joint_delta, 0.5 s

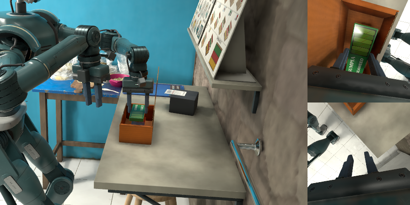R joints 71 79 -49 133 -82 106 -2, 323 -313 184, 11 -2 -99, 82 -56 10, 30. L joints 86 -9 -85 64 -98 92 -24, 472 -120 88, 5 -1 -100, -99 11 -5, 51. Torso joints 385. Base. Camera 413 -1416 603, 8 93 -35, 100 -6 7

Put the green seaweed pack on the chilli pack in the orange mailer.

L467497475485480466490515 B500500500
